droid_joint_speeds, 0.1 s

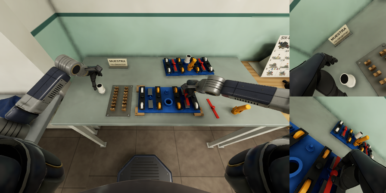R joints 62 93 -114 106 48 -44 67, 503 -260 908, 0 0 -100, 100 0 0, 6, tips 15 30 124, 16 58 126, 6 44 66, -10 41 59, -22 40 53. L joints 59 66 -77 92 49 -70 28, 566 290 952, -1 1 -100, -100 1 1, 96, tips 15 12 123, 21 -104 125, 4 -106 125, -12 -107 121, -28 -103 103. Torso joints 594. Base. Head 0 55. Camera 106 0 1445, 57 0 -82, 0 -100 0

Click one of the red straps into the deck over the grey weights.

[0.00, 0.00, 0.00, 0.00, 0.00, 0.00, 0.00, 1.00, 0.000, 0.000, 0.000, 0.000, 0.000, 0.000, 0.000, 0.000, 0.000, 0.000, 0.000, 0.000, 0.000, 0.000, 0.000, 0.00, 0.00, 0.00, 0.00, 0.00, 0.00, 0.00, 0.00, 0.000, 0.000, 0.000, 0.000, 0.000, 0.000, 0.000, 0.000, 0.000, 0.000, 0.000, 0.000, 0.000, 0.000, 0.000, 0.000, 0.000, 0.000, 0.00, 0.00, 0.00]
